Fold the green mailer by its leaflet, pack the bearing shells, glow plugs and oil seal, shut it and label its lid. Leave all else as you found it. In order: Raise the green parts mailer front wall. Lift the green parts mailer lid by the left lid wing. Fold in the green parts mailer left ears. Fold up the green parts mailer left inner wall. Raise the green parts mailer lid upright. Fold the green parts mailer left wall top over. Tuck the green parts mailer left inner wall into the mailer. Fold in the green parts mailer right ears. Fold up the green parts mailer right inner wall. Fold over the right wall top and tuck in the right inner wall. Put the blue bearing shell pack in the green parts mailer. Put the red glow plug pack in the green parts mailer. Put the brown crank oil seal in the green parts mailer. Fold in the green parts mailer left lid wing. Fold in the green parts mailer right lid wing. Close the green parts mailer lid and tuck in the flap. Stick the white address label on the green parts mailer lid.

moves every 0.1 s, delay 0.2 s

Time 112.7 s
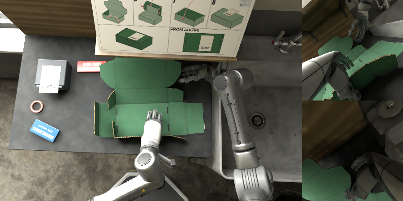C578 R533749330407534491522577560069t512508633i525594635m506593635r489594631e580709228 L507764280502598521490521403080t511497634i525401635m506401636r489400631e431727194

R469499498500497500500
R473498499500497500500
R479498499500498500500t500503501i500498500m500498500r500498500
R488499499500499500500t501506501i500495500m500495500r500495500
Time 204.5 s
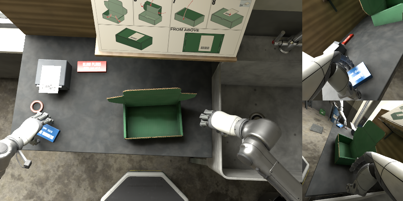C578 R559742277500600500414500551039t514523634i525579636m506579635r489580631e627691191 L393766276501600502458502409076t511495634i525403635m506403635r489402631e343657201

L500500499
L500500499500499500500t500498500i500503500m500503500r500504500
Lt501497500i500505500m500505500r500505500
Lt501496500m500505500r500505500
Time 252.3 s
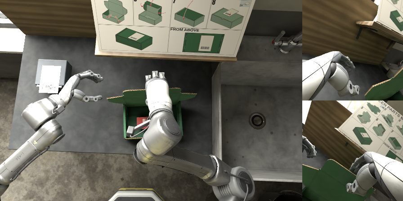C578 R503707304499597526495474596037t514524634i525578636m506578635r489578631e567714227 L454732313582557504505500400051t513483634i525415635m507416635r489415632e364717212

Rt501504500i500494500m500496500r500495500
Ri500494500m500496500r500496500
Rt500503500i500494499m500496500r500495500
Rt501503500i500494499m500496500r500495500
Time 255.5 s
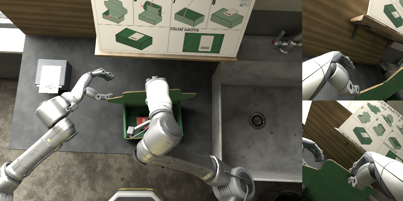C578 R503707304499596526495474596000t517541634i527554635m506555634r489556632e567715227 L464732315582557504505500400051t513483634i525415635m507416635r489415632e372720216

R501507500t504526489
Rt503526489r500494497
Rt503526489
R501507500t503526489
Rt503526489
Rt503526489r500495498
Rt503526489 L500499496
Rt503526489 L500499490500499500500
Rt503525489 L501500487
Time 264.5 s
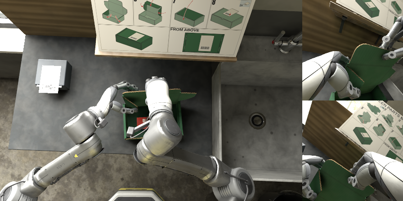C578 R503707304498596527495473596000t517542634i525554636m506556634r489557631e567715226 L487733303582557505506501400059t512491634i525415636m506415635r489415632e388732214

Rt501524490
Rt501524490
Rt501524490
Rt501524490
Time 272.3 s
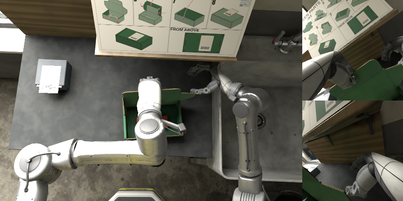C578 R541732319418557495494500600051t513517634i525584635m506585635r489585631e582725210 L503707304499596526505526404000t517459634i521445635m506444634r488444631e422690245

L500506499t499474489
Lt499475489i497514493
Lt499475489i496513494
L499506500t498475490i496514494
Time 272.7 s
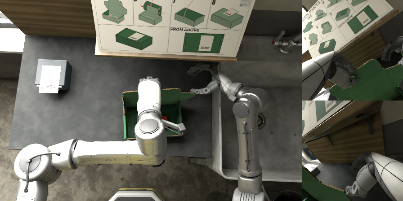C578 R541732319418557495494500600051t513517634i525584635m506585635r489585631e582725210 L503707304499596526505526404000t517458633i526445636m506444634r488444631e422690245

L499506500t498476490i498516493r501506497
Lt498476490i496515494
Lt498476490i495514494
R499499500 Lt498476490i494512495r500505498
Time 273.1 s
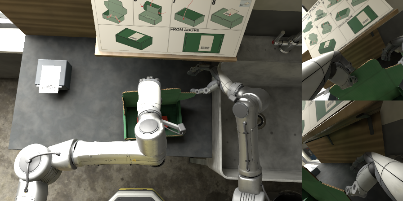C578 R541732319418557495494500600051t513517634i525584635m506585635r489585631e582725210 L503708304499596526505526404000t517458633i527445636m506444634r488443631e422690245

Lt498476490i496515493
Lt498476490
Lt498476490
Lt498477490i498517492m500507497
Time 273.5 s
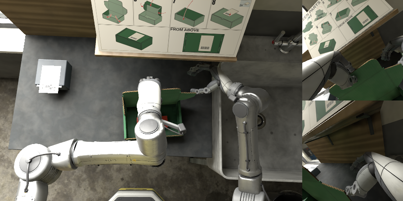C578 R541732319418557495494500600051t513517634i525584635m506585635r489585631e582725210 L503708304499596526505526404000t517458633i524444636m506444634r489443631e422690245

R499500499 Lt497477490
R498500494 Lt497477490i499518492
R497499489 Lt497477490i500519491m499507497
R498499487 Lt497477491i500518492
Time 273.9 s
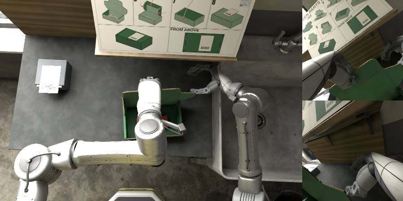C578 R541732319418557495494500600051t513517634i525584635m506585635r489585631e582725210 L503708304499596526505526404000t517457633i520445635m507444634r489443631e422690245

R499499488 Lt497477491i497515493r500506497
R498499487 Lt497477490i496514494
R497500485 Lt496477490i497515493
R495500483 Lt496477491i499518492r500505498
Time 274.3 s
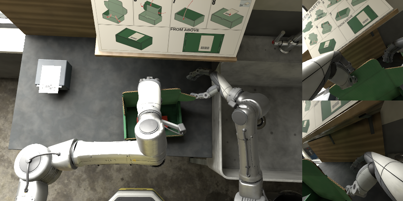C578 R540732314418558495494499600050t513519634i525584635m506585635r489585631e584728206 L503708304499596526505526404000t517458633i522444636m507444634r489443631e422690245

R492500482t499496500 Lt496477490i499517492
R487499482t499494500 Lt496477491i499518492
R483499483 Lt496477490i499517492
R479499487t499492501 Lt495477490i500519491
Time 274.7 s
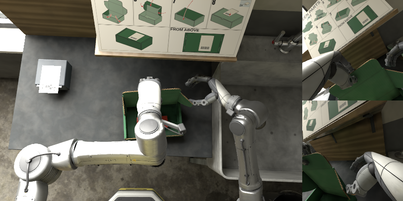C578 R538732307418558496494499600047t514521633i525584635m506585635r489585631e586732200 L503708304499596526505526404000t517458633i520445635m507444634r489443631e422690245

R477500490 Lt495477491i498516493
R476499495t499495501 Lt495477490i500519491
R476499500 Lt495478491i499518492
R479500504t500499500 Lt494478490
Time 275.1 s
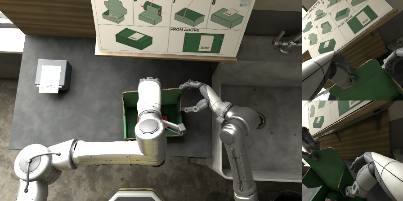C578 R530732302418558495494500600054t513515634i525584635m506585635r489585631e584736197 L503708304499596526505526404000t517458633i520444635m506444634r488443631e422690245

R483500505i500499501m500499501r499499500 Lt494478491i497512495
R489500503i500496500m500495500r499495500 Lt494477490i495509496
R495500501500500500500t500501500i500495500r500495500 Lt495477491
R497500500t500501500i500495500m500494500r500495500 Lt494477491i495512495
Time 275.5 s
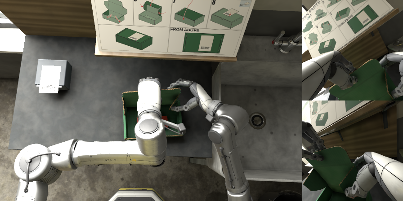C578 R522732304418557495494500600055t512513634i525584635m506584636r489584631e580737199 L503708304499596526505526404000t517458633i527445636m506444634r489444631e422690245

Ri500496500m500495500r500495500 Lt494478491i496513494
R497500500i500496500m500495500r500495500 Lt494478491i496514494m499508496r500506497
Ri500495500m500495500r500495500 Lt494479491i496515493
R497500500i500495500m500495500r500495500 Lt494478491i496514494
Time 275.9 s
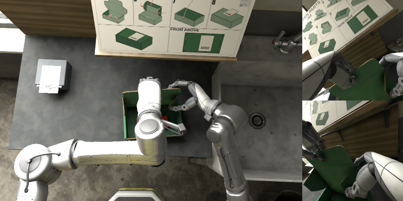C578 R521732304418557495493500600048t512513634i525578635m506577635r488577631e579737200 L503708304499596526505526404000t517457633i526444636m507444634r489443631e422690245

R497500500i500495500m500495500r500495500 Lt494479491i497515493
R497500500i500495500m500495500r500495500 Lt494479491i497516493r501505498
R497500500i500495500m500495500r500495500 Lt494479491i496514494
R497500500i500495500m500495500r500495500 Lt493478491
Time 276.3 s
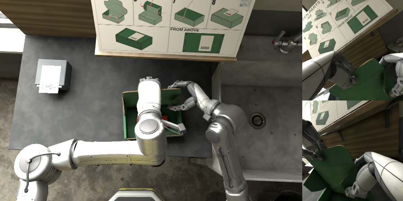C578 R520732304418557495493500600043t512513634i525573635m506572635r489572631e578737200 L503708304499596526505526404000t517458633i526445636m506444634r488443631e422690245

R497500499i500495500m500495500r500495500 Lt493479491i497516492
R497501499i500495500m500495500r500495500 Lt493479491i496515493
R497501500i500495500m500495500r500495500 Lt493479491i498517492
Ri500495500m500495500r500495500 Lt493479491i501520490
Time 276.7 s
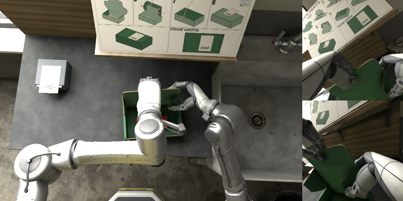C578 R520733304418557495493500600036t512513634i525566635m506565635r489565631e578737200 L503708304499596526505526404000t517458633i520445635m506444634r489443631e422690245

Ri500495500m500495500r500495500 Lt493479491i500519491
Ri500494500m500500499r500495500 Lt493478492i501520491
Rt501513499i499497499m500498499r500499499 Lt493478491i498515493
Rt503527496i498491496m500495497r500497499 Lt493478492i498514494
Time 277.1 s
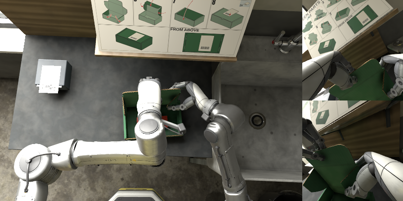C578 R519733304418557495494500600032t512512634i525561636m506561636r489560632e578737200 L503708304499596526505526404000t517458633i523445635m506444634r489444631e422690245

Rt504537491i497485492m500490495r500495498 Lt493478491i498516493
Rt502531491i497481490m499488494r500493497 Lt493478492i498516493
Rt500522493i497480492m499486495r500493497 Lt493478491i497513494
R500499499t499518494i496481492 Lt493477491i496511495
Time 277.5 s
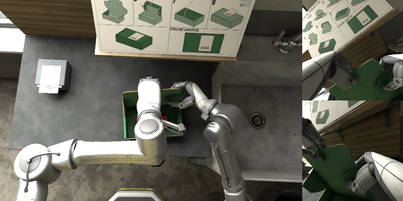C578 R519733305418557495494500600004t517537631i524557634m507557634r488557631e578737200 L503708304499596526505526404000t517458633i526446635m506444634r489444631e422690245

Rt499519494i495481492m499487495 Lt493477491
Rt498519493i498481491r501495498 Lt493477491
R499500498t498520493 Lt493478491i496513494
Rt497517494i497483492 Lt493478491
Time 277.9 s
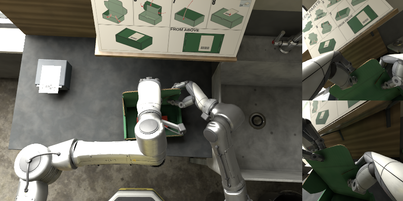C578 R519733305418557495494499600003t516535632i524554635m505555635r488555630e578737200 L503708304499597526505526404000t517458633i526445635m506444634r489444631e422690245

Rt499509498i499493497m502495498r500498499 Lt493478491
Rt500501500i501500500m501500500r499501500 Lt493478491
Rt500499500i501501500m500501500 Lt493478491i496514494
Ri500501500r500501500 Lt493478491
Rm499500499r500501500 Lt493478491
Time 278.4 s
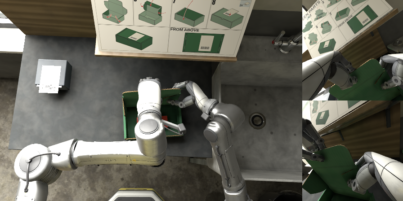C578 R519733305418557495494499600004t516535632i524555635m505555636r489556630e578737200 L503708304499597526505526404000t517458633i525445635m506444634r489444631e422690245

Rt500498500i501501499m500501499r500502499 Lt493478491i498516492
Rt499494500i501506499m500506499r500506500 Lt493478491i498517492
Rt498489501i501517500m500512500r500517501 Lt493478491i497514493
Rt497485501i501520499m501519499r500512500 Lt493478491i495512495
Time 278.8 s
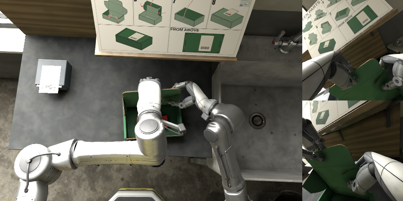C578 R519733305418557495494499600009t516533632i524558635m503558636r488558631e578737200 L503708304499597526505526404000t517458633i525445636m506444634r489444631e422690245

Rt497483501i500517500m501517500r501512500 Lt493479492i497516493
Rt497482500i500511500m502514500r501512500 Lt493479492i496514494
Rt498485499i499507501m502509501r500513501 Lt493479492i497516493
Lt493479492i498517492
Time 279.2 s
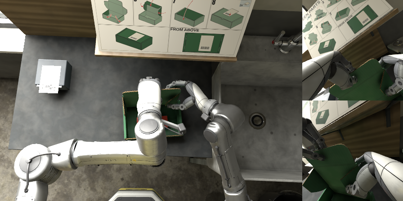C578 R519733304418557495494500600044t513516634i525578634m504576635r488572631e578737200 L503708304499596526505526404000t517458633i524445636m506444634r489443631e422690245

Rm501502500r500504500 Lt493478492i496513494
Rt500501500 Lt494478491
Rt500503501 Lt493478492i497516493r500505497
Rt501505501 Lt493479491i496515493
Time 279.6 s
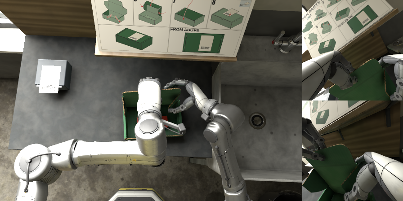C578 R519733304418557495494500600067t511502633i524584635m506585635r488585631e578737200 L503708304499596526505526404000t517458633i524445636m506444634r489443631e422690245

Rt501506501 Lt493479492i495514494
Rt501507501 Lt494479492
Rt501507501 Lt494479492i496516493r500505498
Rt501506500 Lt493479492i497518492
